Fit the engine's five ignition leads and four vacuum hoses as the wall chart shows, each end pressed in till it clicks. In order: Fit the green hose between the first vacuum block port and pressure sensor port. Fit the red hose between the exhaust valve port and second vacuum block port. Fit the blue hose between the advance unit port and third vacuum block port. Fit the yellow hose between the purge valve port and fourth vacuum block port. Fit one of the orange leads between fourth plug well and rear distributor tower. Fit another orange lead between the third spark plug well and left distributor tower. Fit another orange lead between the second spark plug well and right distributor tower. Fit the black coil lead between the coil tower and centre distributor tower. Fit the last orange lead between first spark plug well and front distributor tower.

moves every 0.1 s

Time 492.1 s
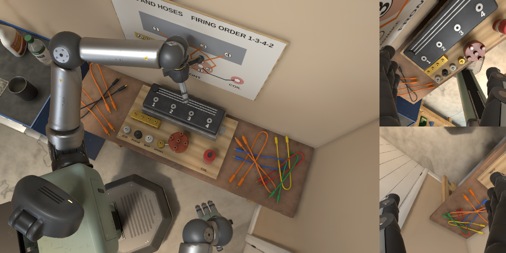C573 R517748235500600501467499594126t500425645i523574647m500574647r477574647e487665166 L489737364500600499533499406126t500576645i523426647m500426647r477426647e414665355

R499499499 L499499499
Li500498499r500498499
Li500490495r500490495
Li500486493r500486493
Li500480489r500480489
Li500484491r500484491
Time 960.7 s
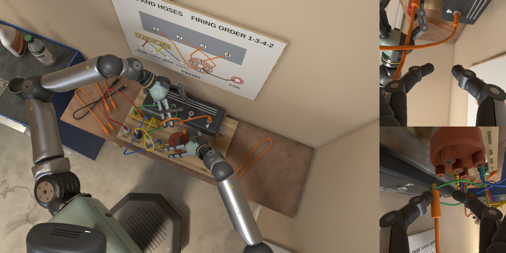C573 R495785325455569557423501437028t500476645i523603629m500522646r477602629e549727212 L491747348571564471535503594026t500522645i523392623m500479647r477392624e367715348

R500489508502500498500 Li500497494r500497494
R501488509502500498500 Li500497494r500497494
R501491506 Li500497494r500497494
R500496501500500499500 Li500497494r500497494
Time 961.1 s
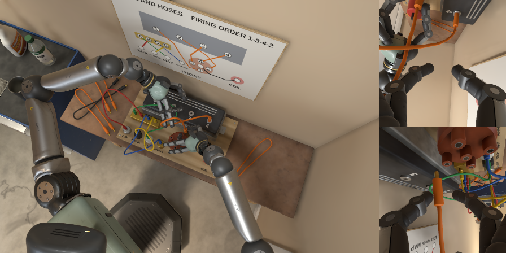C573 R495781329456569558423504437028t500476645i523603629m500522646r477602629e548724215 L491747348571564471535503594026t500522645i523392624m500479647r477392624e367715348

Li500497494r500497494
R500499498 Li500497494r500497494
Li500497494r500497494
Li500497494r500497493
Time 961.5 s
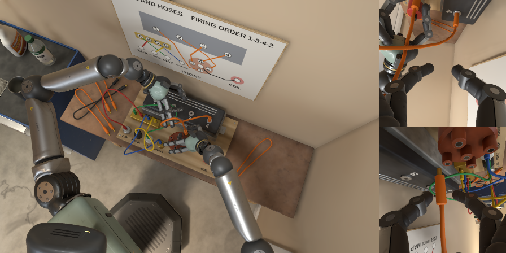C573 R495781329457569558423505437028t500476645i523603629m500522646r477602629e548724215 L491747348571564471535503594026t500522645i523392624m500479647r477392624e367715348

R502498498501500499500 Li500497494r500497493
R505498497502500498500 Li500497494r500496493
R504498496 Li500497494r500496493
R502499497 Li500497494r500496493
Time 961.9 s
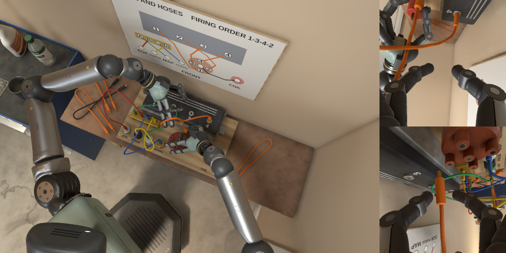C573 R497780328458569559423507437028t500476645i523603629m500522646r477602629e549724214 L491747348571564471535503594026t500522645i523392624m500479647r477392624e367715348

Li500497494r500497493
Li500497494r500497494
Li500497494r500497494
Rt500503500m500497500 Li500497494r500497494
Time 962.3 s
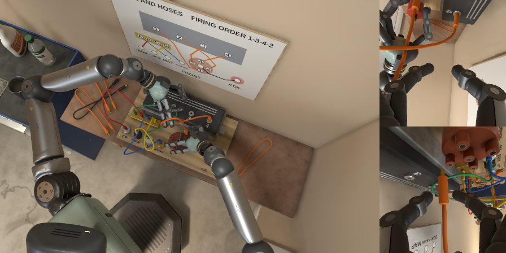C573 R497780328458569559423507437028t500476645i523603629m500522646r477602629e549724214 L491747348571564471535503594026t500522645i523392624m500479647r477392624e367715348

Rt500505500m500496500 Li500497494r500497494
Rm500496500 Li500497494r500497494
Rt500505500m500496500 Li500497494r500497494
Rt500505500m500496500 Li500497494r500497494
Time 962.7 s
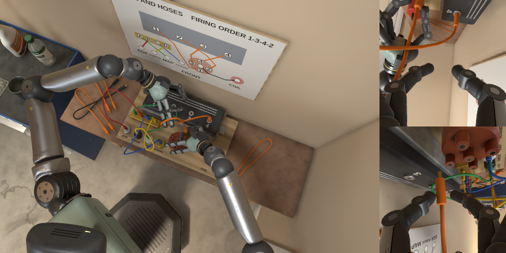C573 R497780328458569559423507437019t500481645i523603629m500518646r477602629e549724214 L491747348571564471535503594026t500522645i523392624m500479647r477392624e367715348

Rt500505500m500496500 Li500497494r500497493
Rt500505500m500496500 Li500497494r500497493
Rt500505500m500496500 Li500497494r500497493
Rt500502500m500500501 Li500497494r500497493
